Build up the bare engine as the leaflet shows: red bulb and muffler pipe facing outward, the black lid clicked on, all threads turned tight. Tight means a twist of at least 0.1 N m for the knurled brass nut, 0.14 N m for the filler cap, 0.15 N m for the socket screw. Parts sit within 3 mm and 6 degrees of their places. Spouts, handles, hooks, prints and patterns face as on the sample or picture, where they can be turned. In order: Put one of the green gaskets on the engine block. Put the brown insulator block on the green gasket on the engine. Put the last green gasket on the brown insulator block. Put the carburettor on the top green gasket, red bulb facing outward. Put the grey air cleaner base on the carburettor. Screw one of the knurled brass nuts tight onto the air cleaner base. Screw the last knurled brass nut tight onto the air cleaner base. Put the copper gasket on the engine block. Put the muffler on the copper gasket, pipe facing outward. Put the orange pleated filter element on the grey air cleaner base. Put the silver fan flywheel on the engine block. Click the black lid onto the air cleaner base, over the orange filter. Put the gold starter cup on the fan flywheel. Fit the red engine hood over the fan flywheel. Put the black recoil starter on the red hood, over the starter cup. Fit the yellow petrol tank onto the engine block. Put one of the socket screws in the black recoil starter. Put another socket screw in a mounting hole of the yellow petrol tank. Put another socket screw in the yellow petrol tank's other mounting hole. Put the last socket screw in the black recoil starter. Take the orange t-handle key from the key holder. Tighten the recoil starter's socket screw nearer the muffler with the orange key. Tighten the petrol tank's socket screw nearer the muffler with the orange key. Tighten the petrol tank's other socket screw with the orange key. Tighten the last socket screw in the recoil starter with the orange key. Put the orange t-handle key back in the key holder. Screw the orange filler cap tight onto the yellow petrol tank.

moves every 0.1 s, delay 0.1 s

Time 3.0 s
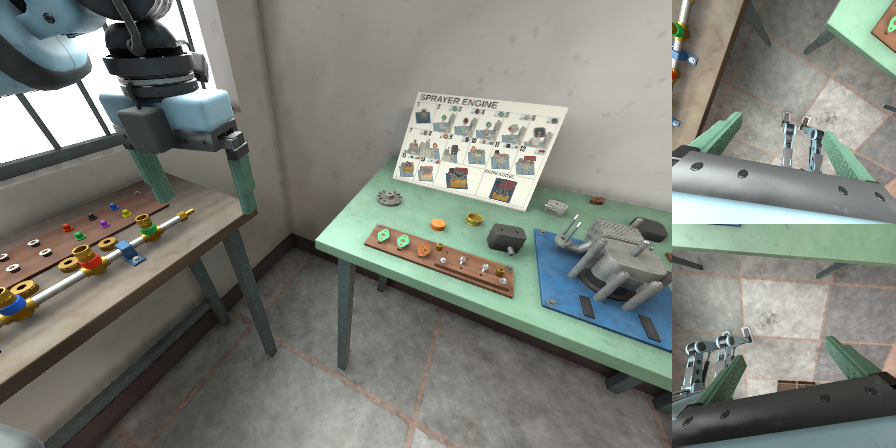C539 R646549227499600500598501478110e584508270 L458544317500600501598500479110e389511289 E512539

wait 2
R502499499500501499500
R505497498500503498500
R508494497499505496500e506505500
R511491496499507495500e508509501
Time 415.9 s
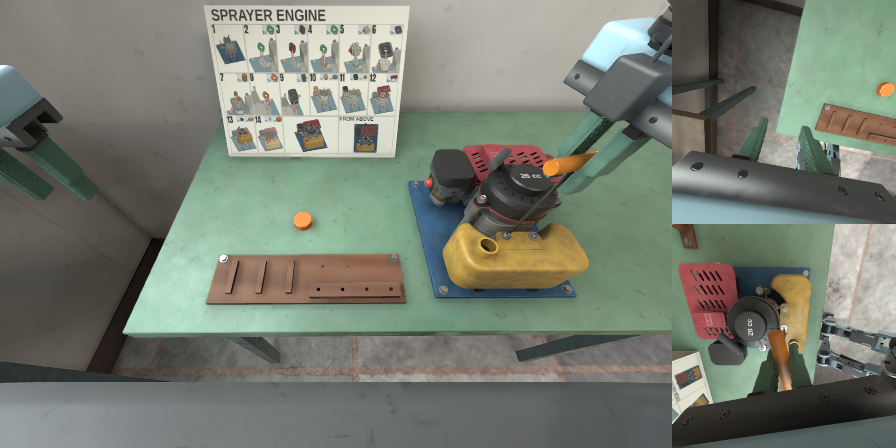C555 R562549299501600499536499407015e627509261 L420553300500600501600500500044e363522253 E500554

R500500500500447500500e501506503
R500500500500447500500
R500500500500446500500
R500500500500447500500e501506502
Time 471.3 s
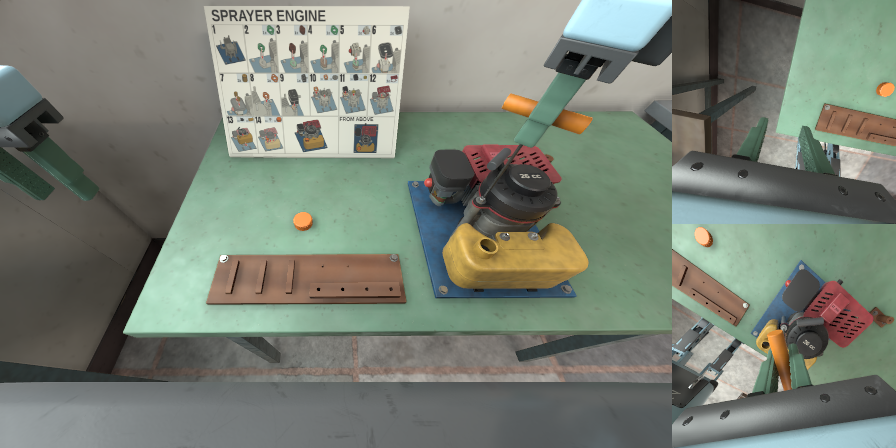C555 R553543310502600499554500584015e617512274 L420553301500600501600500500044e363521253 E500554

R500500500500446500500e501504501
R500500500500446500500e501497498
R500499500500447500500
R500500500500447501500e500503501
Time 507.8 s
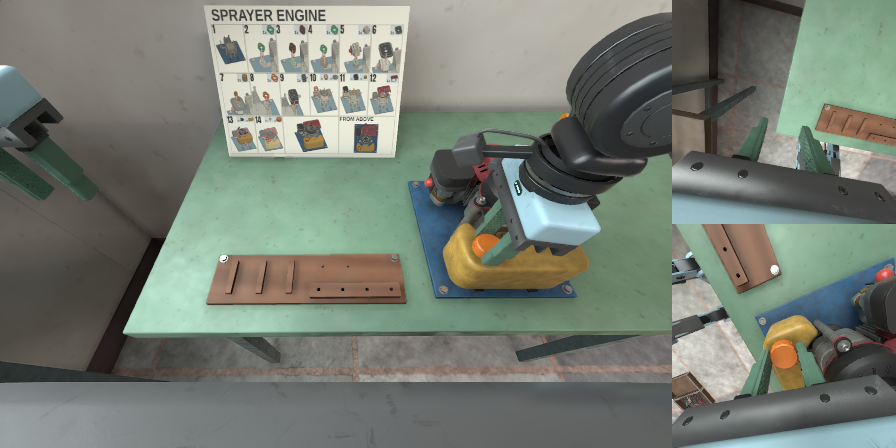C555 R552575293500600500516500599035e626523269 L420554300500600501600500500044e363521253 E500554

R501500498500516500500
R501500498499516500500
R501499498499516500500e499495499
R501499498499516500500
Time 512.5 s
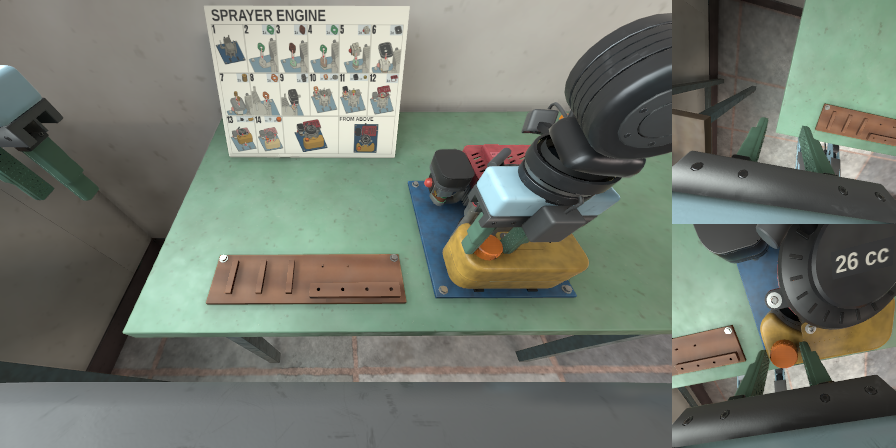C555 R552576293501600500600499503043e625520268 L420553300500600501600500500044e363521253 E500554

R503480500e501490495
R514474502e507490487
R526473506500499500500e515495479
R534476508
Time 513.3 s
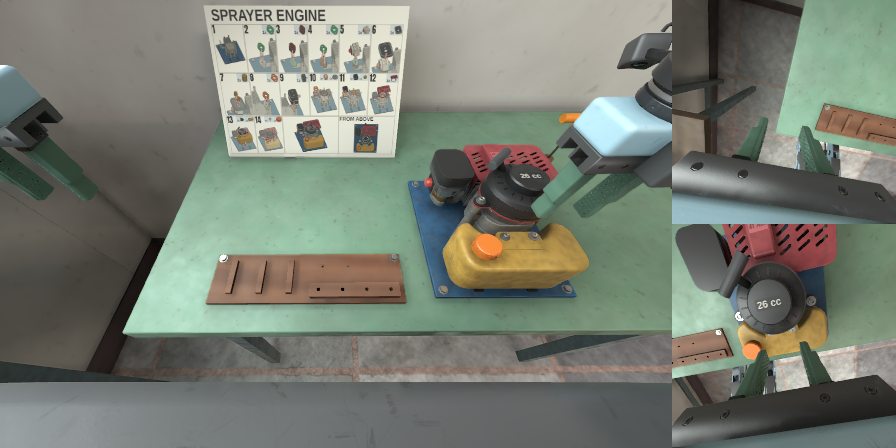C555 R570559297501600500600499505043e634519255 L420553300500600501600500500044e363521253 E500554

R517493504
R507497502
R502499501
hold
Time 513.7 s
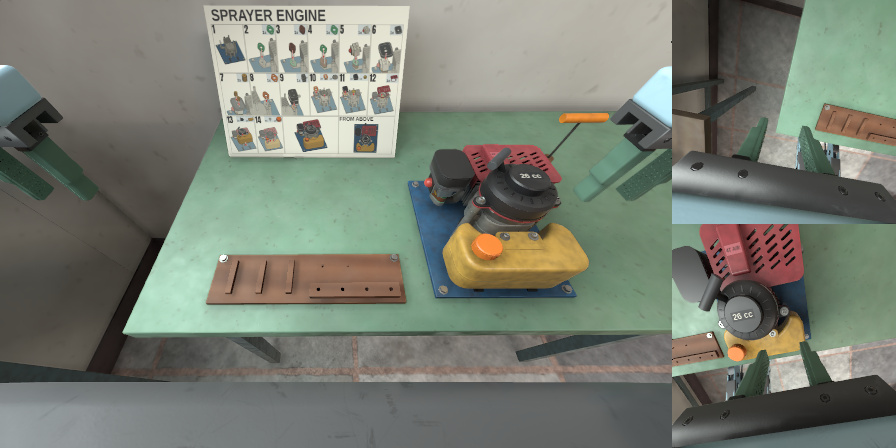C555 R579555299501600499600499505043e636520251 L420553300500600501600500500044e363521253 E500554

hold
hold
hold
hold
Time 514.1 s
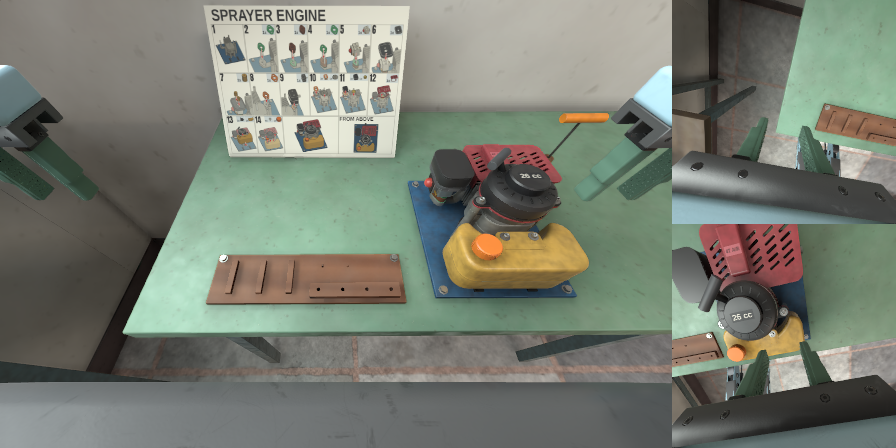C555 R579555299501600500600499505043e636520252 L420553300500600501600500500044e363521253 E500554

hold
hold
hold
hold
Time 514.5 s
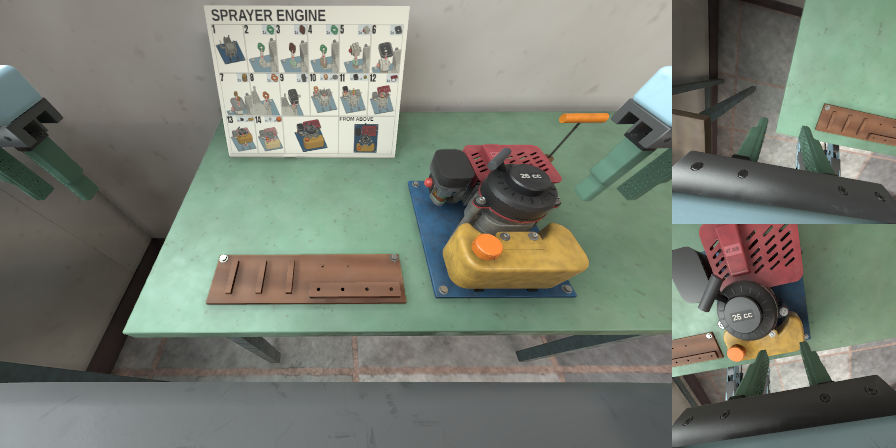C555 R579555299501600500600499505043e636520252 L420553300500600501600500500044e363521253 E500554

done
